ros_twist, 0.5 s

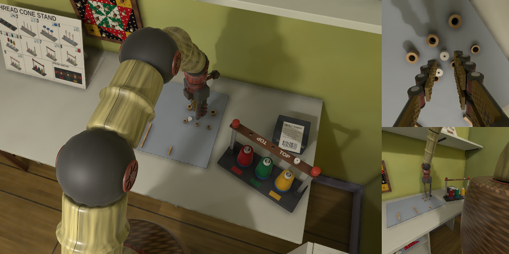R 629 -259 901, 0 0 -100, -88 -48 0, 28. Base. Camera -16 -197 1931, 49 -2 -87, -13 -99 -4

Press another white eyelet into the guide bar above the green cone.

twist: {linear: {x: 0.002, y: 0.000, z: -0.012}, angular: {x: 0.01, y: 0.00, z: 0.07}}
gripper: {position: 0.028}
cmd_vel: {linear: {x: 0.000, y: 0.000}, angular: {z: 0.000}}
